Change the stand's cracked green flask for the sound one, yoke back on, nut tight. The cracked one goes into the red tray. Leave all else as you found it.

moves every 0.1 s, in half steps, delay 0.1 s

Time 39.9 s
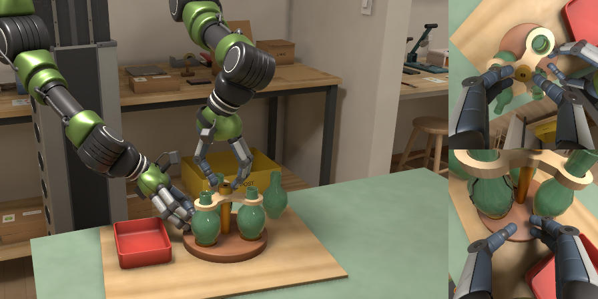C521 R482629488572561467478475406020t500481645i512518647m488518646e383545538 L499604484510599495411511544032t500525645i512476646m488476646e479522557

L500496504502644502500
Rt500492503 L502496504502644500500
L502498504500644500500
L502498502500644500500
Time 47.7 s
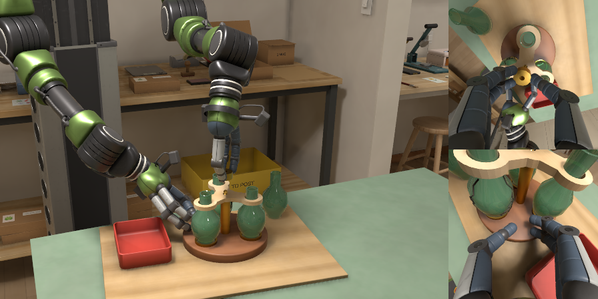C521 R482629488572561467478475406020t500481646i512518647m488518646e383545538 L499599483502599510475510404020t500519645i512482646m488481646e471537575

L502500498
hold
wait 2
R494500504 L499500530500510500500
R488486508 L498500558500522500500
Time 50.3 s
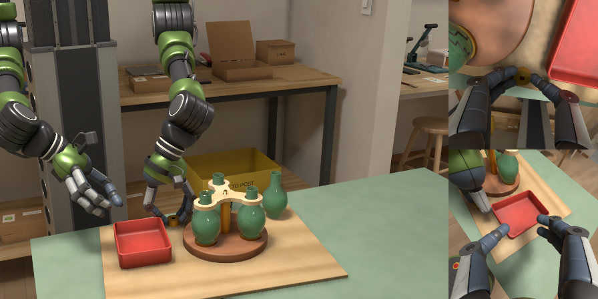C521 R442616480571561465477474406045t500469646i512530647m488530646e363549556 L471634498510599504408511462020t500519645i512482646m488481646e464540579

Lt500503500i500498500m500498500
Lt500504500i500497499m500497499
Lt500506501i500496500m500496500
Lt500511501i500492500m500492500
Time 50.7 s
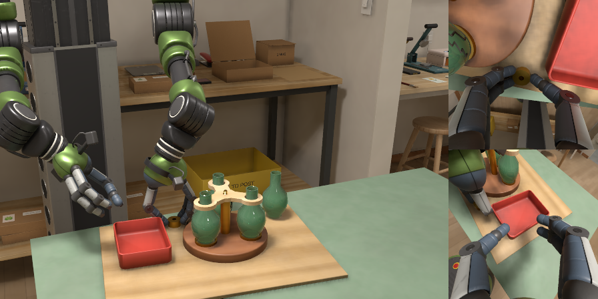C521 R442616480571561465477474406045t500469646i512530647m488530646e363549556 L471634498510599504408511462023t500519644i512479646m488479646e464540579

Lt500513502
Lt500514501i500496500m500496500
Lt500513501
Lt500512501
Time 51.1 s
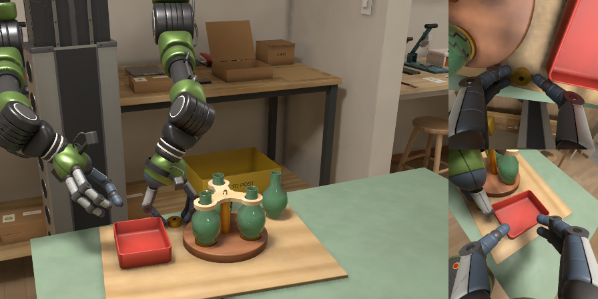C521 R442616480571561465477474406045t500469646i512530647m488530646e363549556 L471634498510599504408510462037t500525644i512472646m488472646e464540579

Lt500510502
hold
hold
L500474506t500518501i500489500m500490500
L506444510500498500500t500529499i500481500m500481500
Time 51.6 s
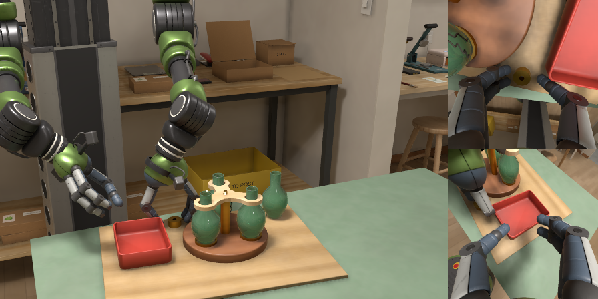C521 R442616480571561465477474406045t500469646i512530647m488530646e363549556 L471633498509599504408510462042t500531645i512472646m488472646e464540579

L523410521500492500500t500530498i500474501m500475501
L545392536498488502500t500521499i500472500m500473500
L558386548498484502500i500479500m500479500
L568384555498484504500t500503501m500488499
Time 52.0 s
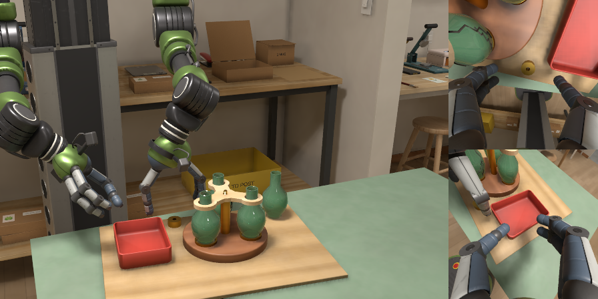C521 R442616480571561465477474406045t500469646i512530647m488530646e363549556 L474622500509600504409510459099t500563644i512447647m488447647e463543587

L570386555500482504500
L574388553500482504500
L581392539500480504500
L589402522498480504500
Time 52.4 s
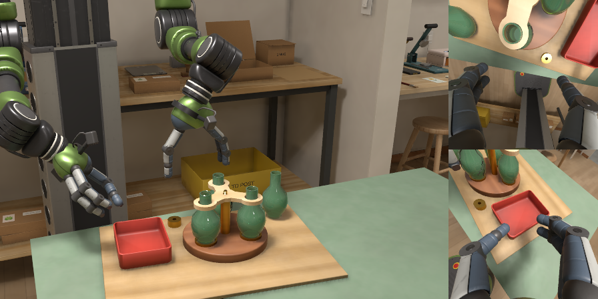C521 R442616480571561465477474406045t500469646i512530647m488530646e363549556 L485604509506600503413507450114t500567645i512435647m488435647e464546596

L591432482498478504500
L584468441498478504500
L550506406500480504500
L513528386498480504500
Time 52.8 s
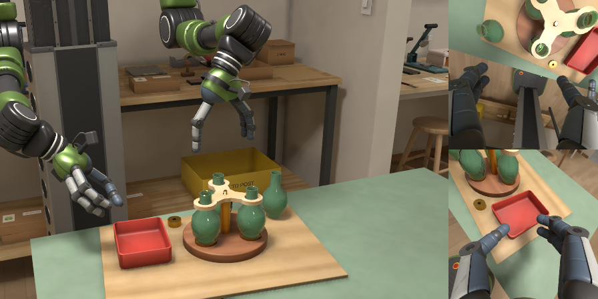C521 R442616480571561465477474406045t500469646i512530647m488530646e363549556 L499591508503600502420504440114t500566645i512435647m488435647e469544592

L477540381498482502500
L458544388496482502500
L456538406496486502500
L463532430496488502500
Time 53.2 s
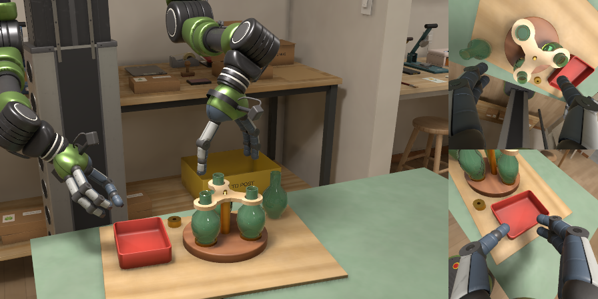C521 R442616480571562465477474406045t500469646i512530647m488530646e363549556 L500597489501600502427502432114t500566645i512435647m488435647e474538578

L476520457
L487510479
hold
hold
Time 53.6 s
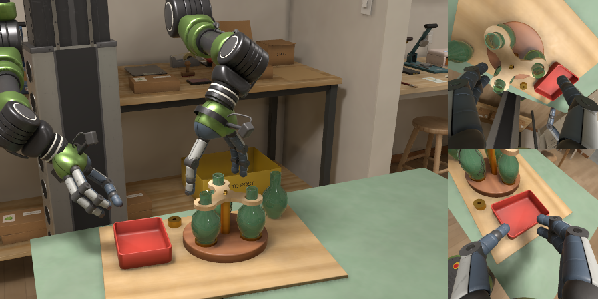C521 R442616480571561465477474406045t500469646i512530647m488530646e362549556 L495601479500600501430501428114t500566645i512435647m488435647e474534571

hold
hold
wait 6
L498498504
hold
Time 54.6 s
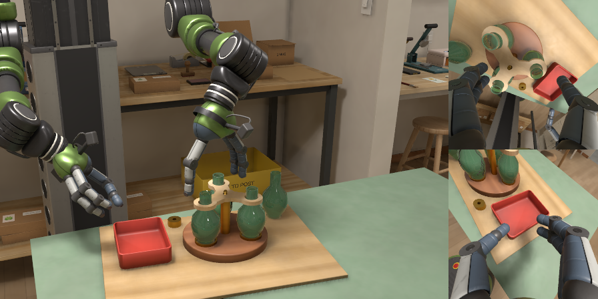C521 R442616480571561465477474406045t500469646i512530647m488530646e363549556 L495601479500600500430500428114t500566645i512435647m488435647e474534571

hold
hold
L500516502
L500534502
L500542502
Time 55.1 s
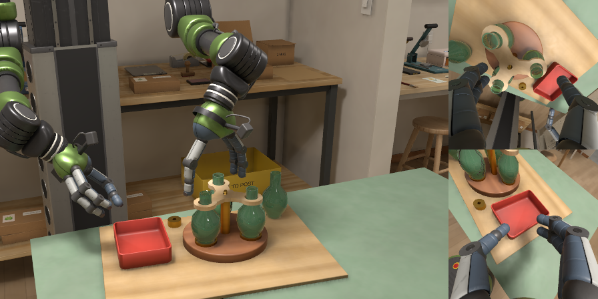C521 R442616480571561465477474406045t500469646i512530647m488530646e363549556 L495602479500600500430500428114t500566645i512435647m488435647e474534571

L500538500
L500532502
L500528502
hold
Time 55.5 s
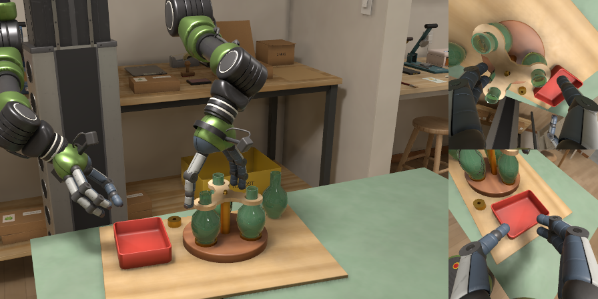C521 R442616480571561465477474406045t500469646i512530647m488530646e363549556 L495608479500600501430500428114t500566645i512435647m488435647e475533569

L500508502
L500502502
Lt500496500i500503500m500504500
Lt500488500i500511500m500512500
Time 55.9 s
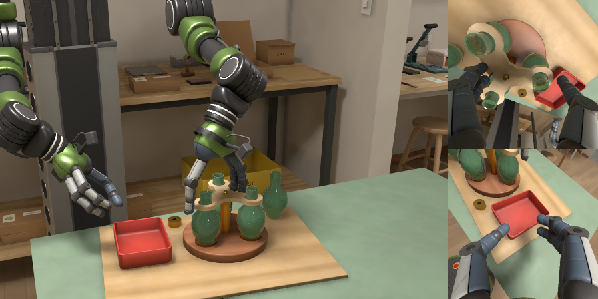C521 R442616480571561465477474406045t500469646i512530647m488530646e362549556 L495611479500600500430500428114t500566645i512435647m488435647e475533569

Lt500488500m500512500
Lt500489500i500511500m500510500
Lt500493501i500504501m500506501
Lt500474500i500519501m500520501
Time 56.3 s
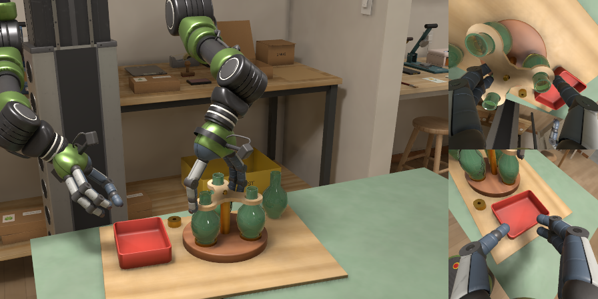C521 R442616480571561465477474406045t500469646i512530647m488530646e362549556 L495611479500600500430500428097t500557645i512443647m488443646e475533569

Lt500456495i500533500m500534499
Lt500452492i500538498m500539498
Lt500451489i500542495m500542495
L500496502m500543495
L500494502t500452490i500542496
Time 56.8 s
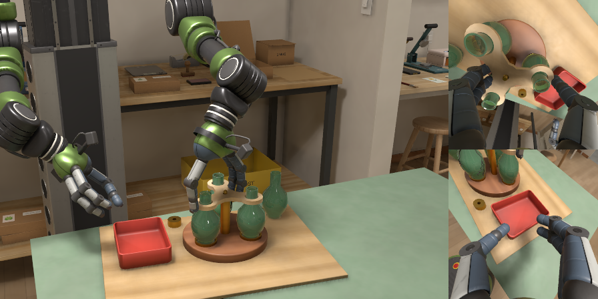C521 R442616480571561465477474406045t500469646i512530647m488530646e362549556 L495611479500600500430500428094t500554645i512443647m488443646e475533569

L500488502
L500484502
L500478502
L498474504t500453491i500541496m500542496
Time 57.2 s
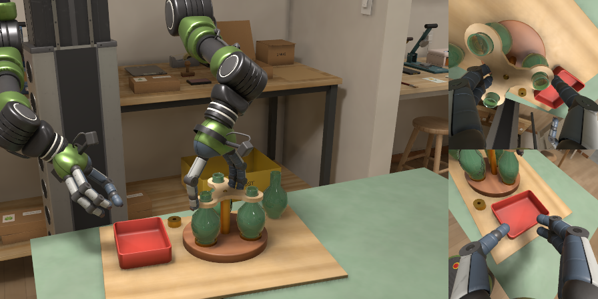C521 R442616480571561465477474406045t500469646i512530647m488530646e362549556 L495609479500600500430500428094t500554645i512443647m488443646e475533569

L498470504
L498470504
L500472502
L500476502
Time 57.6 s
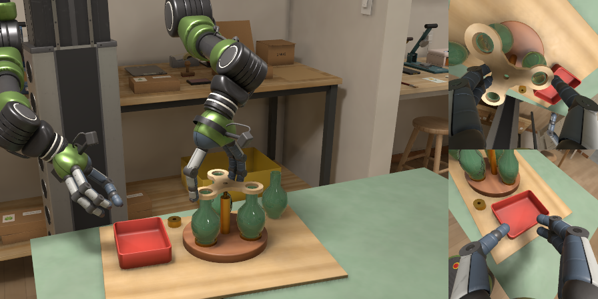C521 R442616480571561465477474406045t500469646i512530647m488530646e362549556 L495604479500600500430500428094t500554645i512443647m488443646e474534571

L500482502
hold
hold
hold
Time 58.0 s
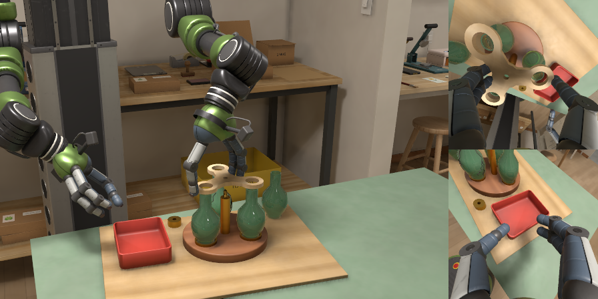C521 R442616480571561465477474406045t500469646i512530647m488530646e363549556 L495602479500600500430500428094t500554645i512443647m488443646e474534571

hold
R524490513504504502500 L524486509
R549480524510508504500 L549476518498500498500
R579468539514512509500 L581472529494500494500
R596460548518514511500 L601476538490500490500
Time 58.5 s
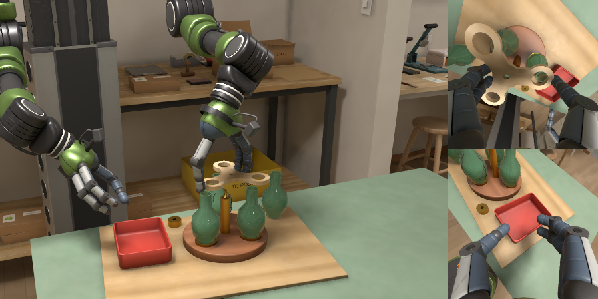C521 R446615482569564465475476406045t500469646i512530647m488530646e362549556 L499600480501600500430500428094t500554645i512443647m488443646e475534571

R608454554518516511500 L614484543485500485500
R612452556520516511500 L620490545483500481500
R614452557520516511500 L620494547481500479500
R612452554522516511500 L622494545479500477500
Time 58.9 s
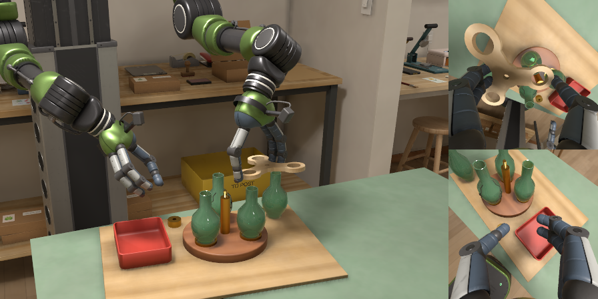C521 R463608490561572466468484407045t500469646i512530647m488530646e364549555 L518598487509599492430500428094t500554645i512443647m488443646e479536577

R608456552520516509500 L622496545479500477500
R602458550520514509500 L622496545479500477500
R586464543516512507500 L622496545481500477500
R565472535512508506500 L620496545479500477500
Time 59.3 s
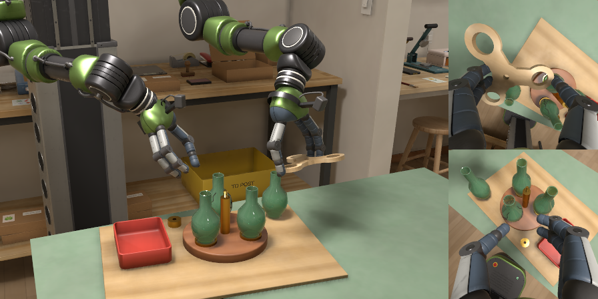C521 R481601498554579470460492409045t500469646i512530647m488530646e372548549 L539597493521596480430500428094t500554645i512443647m488443646e483537583

R539482522508506504500 L616496545481500477500
R518490511 L608496542481500479500
L591496534485500481500
R498498502 L569496527489500486500
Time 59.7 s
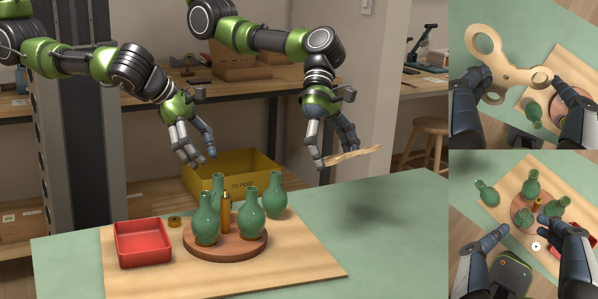C521 R488598502551581471457495410045t500469646i512530647m488530646e378547547 L558597500532590469430500428094t500554645i512443647m488443646e488537587

L541496516
L520498509496500496500
hold
hold
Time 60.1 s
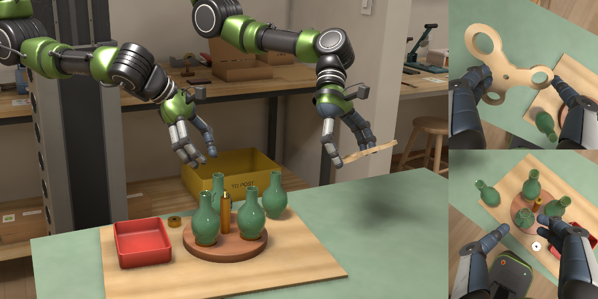C521 R488598502551581471457495410045t500469646i512530647m488530646e378547547 L566597503536587466430500428094t500554645i512443647m488443646e491536588

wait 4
R498498500
L494496500
hold
hold
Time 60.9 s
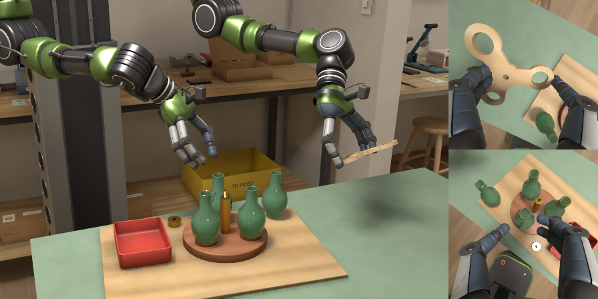C521 R488598502551581471457495410045t500469646i512530647m488530646e378547547 L566597503536587466430500428094t500554645i512443647m488443646e491536588

hold
hold
R508516492
R519534485
R527546479502500500500
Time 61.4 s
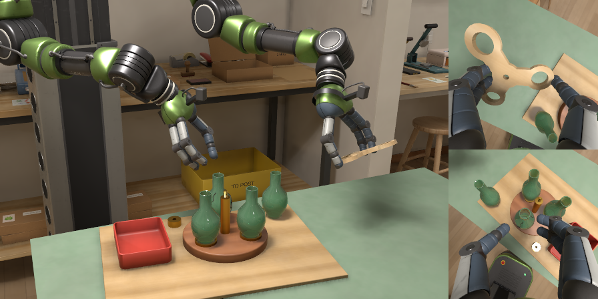C521 R489600501551581471457495410045t500469646i512530647m488530646e379547547 L566597503536587466430500428094t500554645i512443647m488443646e491536588

R527544479
R523540485
R518534489
R512522492
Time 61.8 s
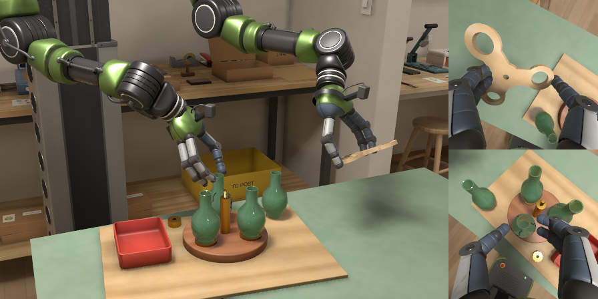C521 R494607498550582472457496410045t500469646i512530647m488530646e384545543 L566597502536587466430500428094t500554645i512443647m488443646e491536588

hold
hold
Rt500504500i500496500m500496500
Rt500512500i500488500m500488500
Rt500512500i500488500
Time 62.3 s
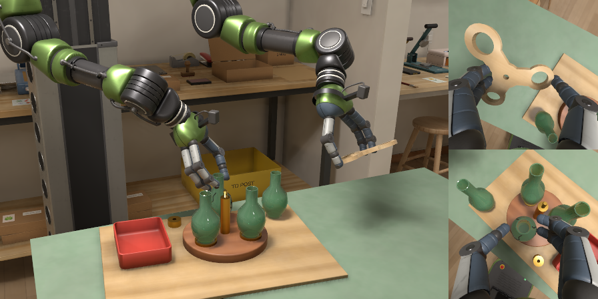C521 R495610497551582472457496410043t500469646i512530647m488529646e387544541 L566597503536587466430500428094t500554645i512443647m488443646e491537588

Rt500513500i500488500m500488500
Rt500502500i500498500m500499500
Rt500505498i500496499m500496499
Rt500507497i500494498m500495498
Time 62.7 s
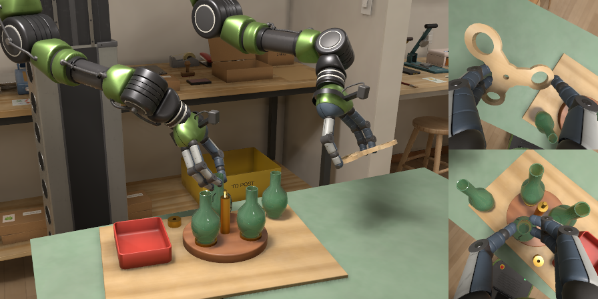C521 R495610497551582472457496410019t500482646i512518647m488518647e387544541 L566597503536587466430500428094t500554645i512443647m488443646e491537588

Rt500509497m500494498
Ri500494498m500493498
R498496502i500494498
R498494502
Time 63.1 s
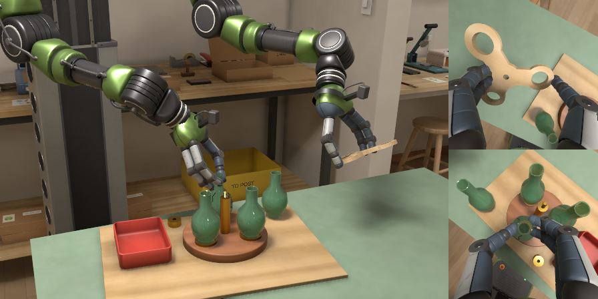C521 R495610497551582472457496410016t500484645i512517646m488517646e387544541 L566597503536587466430500428094t500554645i512443647m488443646e491537588

R498488502
R498480500
R498470500
R496462500
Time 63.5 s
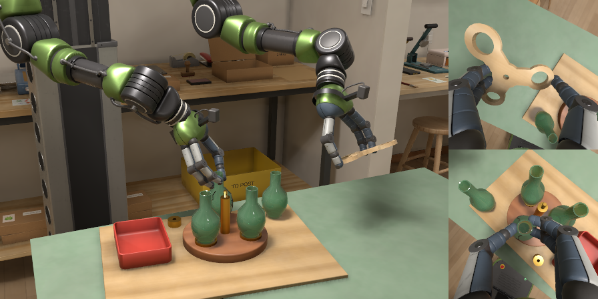C521 R495608497551582472457496410016t500484645i512516646m488517646e387544542 L566597503536587466430500428094t500554645i512443647m488443646e491537588

R496454502 Li500540496m500541495
R496450502
R498462502
R498478500
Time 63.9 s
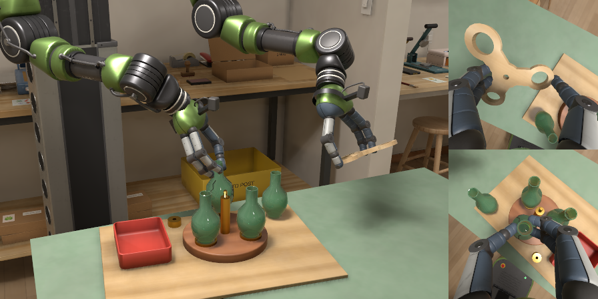C521 R495602497551582472457496410016t500484645i512516646m488517646e386545542 L566597503536587466430500428094t500554645i512443647m488443646e491537588

hold
hold
hold
R496498502
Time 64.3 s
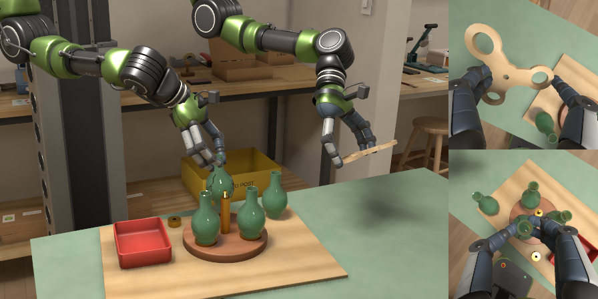C521 R495599497551582472457496410016t500484645i512516646m488517646e386545542 L566597503536587466430500428094t500554645i512443647m488443646e491537588

R484498493500502500500 Lt500454492m500540496
R463500481500506502500
R435504461502510504500
R412506446502514506500
R398506436504518506500
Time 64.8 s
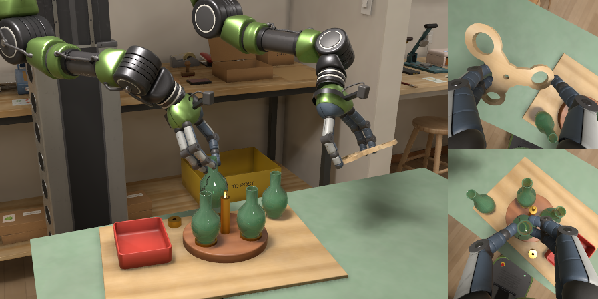C521 R491599495549582471455495411016t500484645i512516646m488517646e383545543 L566597503536587465430500428094t500554645i512443647m488443646e491537588

R391508430504518508500
R391506430504520508500
R393508432502518508500
R406506440502516506500
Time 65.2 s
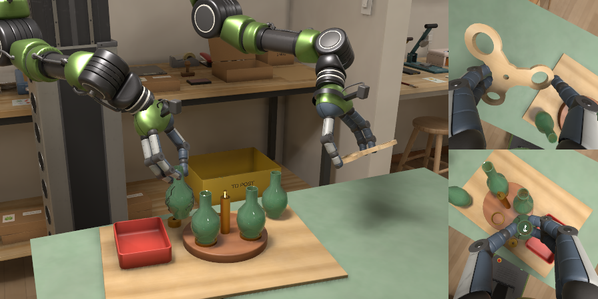C521 R474601483543585469447496416016t500484645i512516646m488517646e376547544 L566597503536587465430500428094t500554645i512443647m488443646e491537588

R422506453502514506500
R445502468
R467502483500506504500
hold
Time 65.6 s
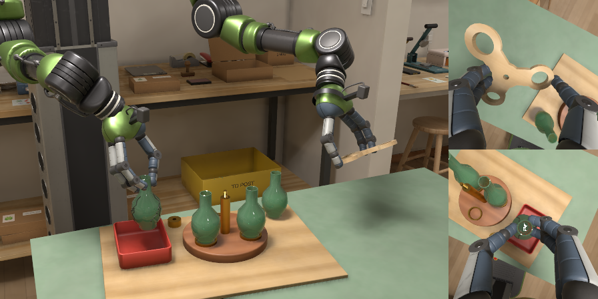C521 R460602474538586466440495420016t500484645i512516646m488517646e372547545 L566597503536587466430500428094t500554645i512443647m488443646e491536588

hold
hold
hold
R496516500
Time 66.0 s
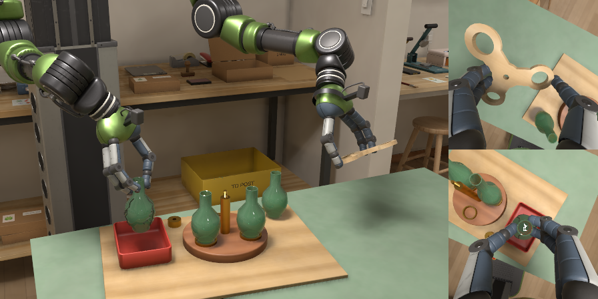C521 R459602473536587466439494421016t500484645i512516646m488517646e372547545 L566597503536587466430500428094t500554645i512443647m488443646e491536588

R492534498502500502500
R492546498
R494546498
R496538500
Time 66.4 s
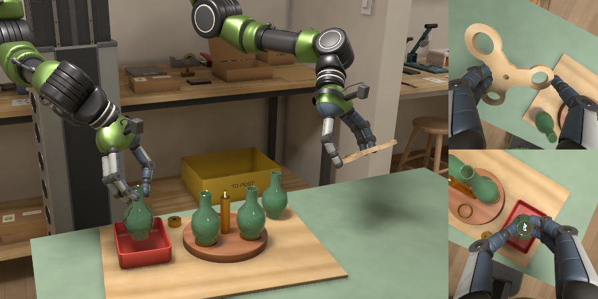C521 R458609473535587466439494421016t500484645i512516646m488517646e373547544 L566597503536587466430500428094t500554645i512443647m488443646e491536588

R498526500
R498518502
R498512502t500505499i500496499m500495499
R498508502t500502500i500499500m500498500
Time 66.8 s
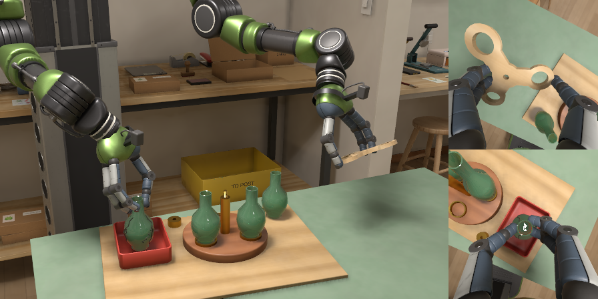C521 R458612473535587466439494421016t500484645i512516646m488517646e373547544 L566597502536587466430500428094t500554645i512443647m488443646e491537588

Rt500499500i500501500m500501500
Rt500498500i500502500m500502500
Rt500497500i500503500m500503500
Rt500496500i500504500m500504500
Rt500489500i500511500m500511500
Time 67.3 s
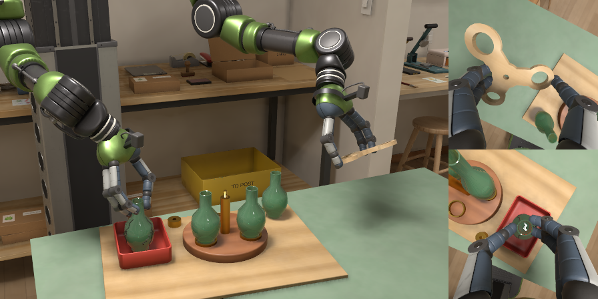C521 R458613473535587466439494421021t500481645i512518646m488519647e373547543 L566597503536587466430500428094t500554645i512443647m488443646e491536588

Rt500489500i500510500
Ri500508500m500507500
hold
Lt500453491
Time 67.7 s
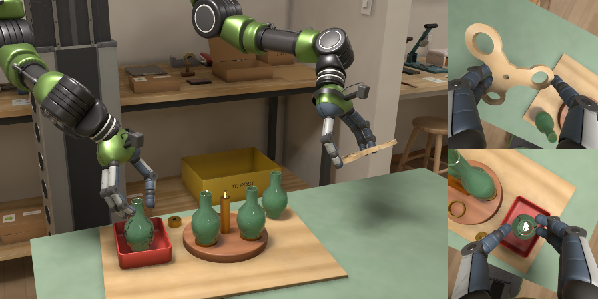C521 R458613473535587466439494421041t500470645i512528647m488529647e373547543 L566597503536587466430500428094t500554645i512443647m488443646e491536588

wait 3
R490476510
R485454519
R497432530498496498500
R520426541498492496500
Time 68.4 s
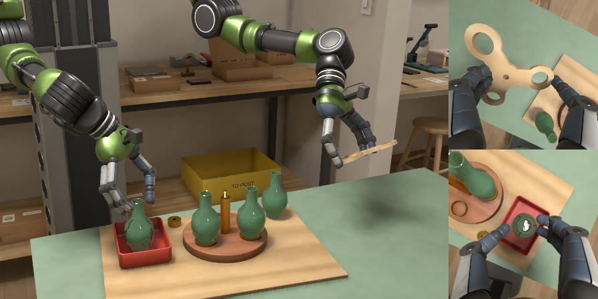C521 R457609474535587466439494421044t500469645i512530647m488530647e371548546 L566597502536587466430500428094t500554645i512443647m488443646e491537588

R554430550498488494500
R582446559498484492500
R600466564498482492500
R609480568496482492500
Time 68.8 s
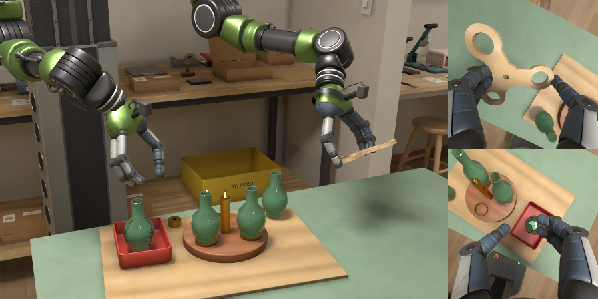C521 R464599481539586467444495418044t500469645i512530647m488530647e371548547 L565597503536587466430500428094t500554645i512443647m488443646e491536588

R611490570496482492500
R611496572498482492500
R611498572498482492500
R611498572498482492500
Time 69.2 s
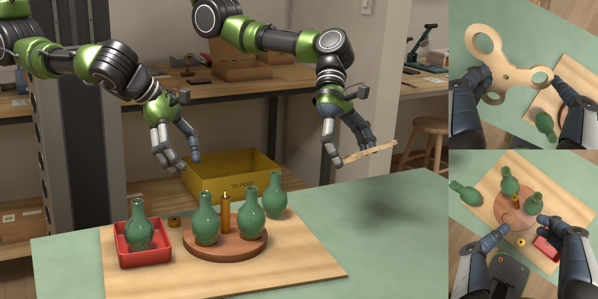C521 R482597492546584470452495412044t500469645i512530647m488530647e378547545 L566597502536587466430500428094t500554645i512443647m488443646e491536588

R611500570496482490500
R611502570496480490500
R607512568498482490500
R600520564498482492500
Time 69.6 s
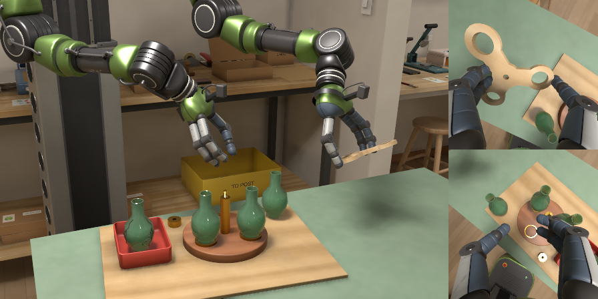C521 R501597504553581474461496408044t500469645i512530647m488530647e388544543 L566597503536587466430500428094t500554645i512443647m488443646e491537588

R578528553498486494500
R557528538498488494500
R531520523
R516510511
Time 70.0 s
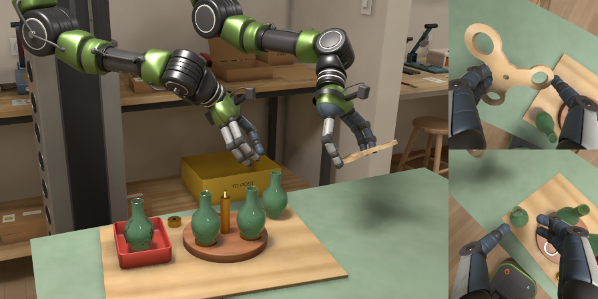C521 R516602513557579478469496405044t500469645i512530647m488530647e399540541 L566597503536587466430500428094t500554645i512443647m488443646e491537588

hold
hold
hold
hold
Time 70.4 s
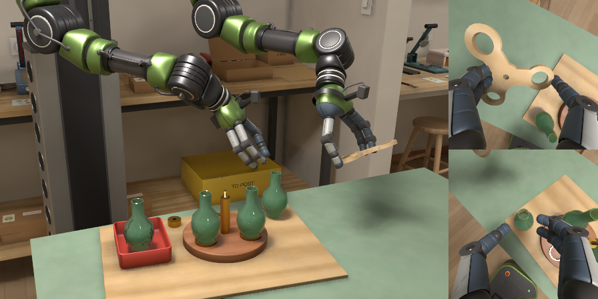C521 R518603515559578479470496405044t500469645i512530647m488530647e402539541 L566597503536587466430500428094t500554645i512443647m488443646e491537588

hold
hold
hold
R494498500
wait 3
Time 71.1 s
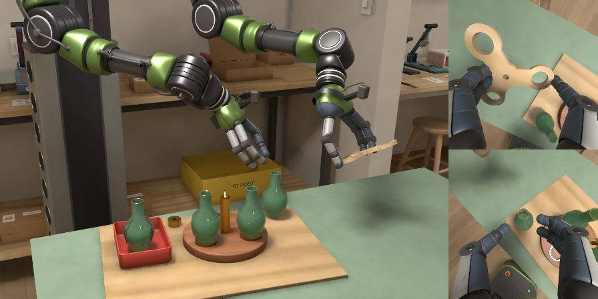C521 R518603515559578479470496405044t500469645i512530647m488530647e401539541 L566597503536587466430500428094t500554645i512443647m488443646e491537588

hold
R510518496
R522534493
R528544489
R528544489
